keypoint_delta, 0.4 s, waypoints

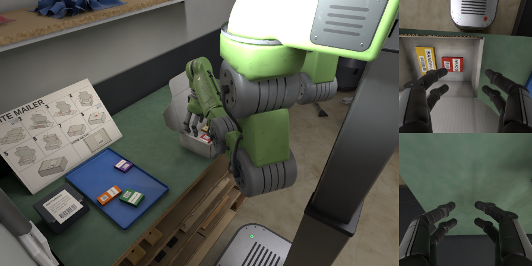R 161 602 1187, -33 91 24, -60 0 -80, 35, tips 18 -26 147, 18 25 146, -18 25 146, -18 -25 146. L -25 606 802, -4 100 4, -58 0 -81, 69, tips 18 43 147, 18 -42 147, -18 -42 147, -18 42 147. Base. Camera 727, -2 62 78, 100 4 0

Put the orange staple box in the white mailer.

R499500499500499501500499501i500500500m500500500r500500500 L388505378528500474494502506t500502500i500496500m500496500r500504500 B500500500
